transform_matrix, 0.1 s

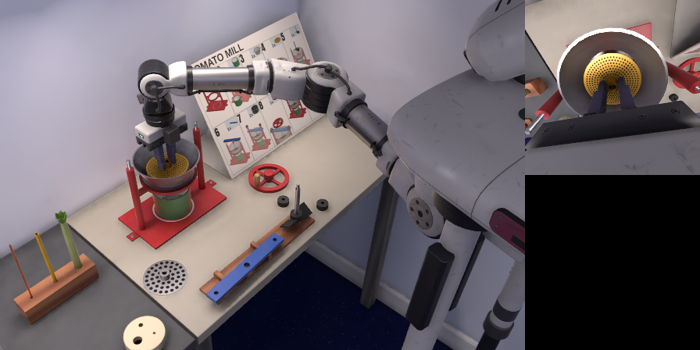R 780 307 980, 0 0 -100, 24 -97 0, 21. Base. Camera -165 674 1802, 62 -42 -66, -56 -83 0
matrix: 0.972 0.236 0.001 0.780 0.236 -0.972 -0.002 0.307 0.000 0.002 -1.000 0.980; gripper: 0.021
base: 0.000 0.000 0.000

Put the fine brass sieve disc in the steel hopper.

matrix: 0.974 0.227 0.001 0.780 0.227 -0.974 -0.002 0.307 0.000 0.002 -1.000 0.964; gripper: 0.000
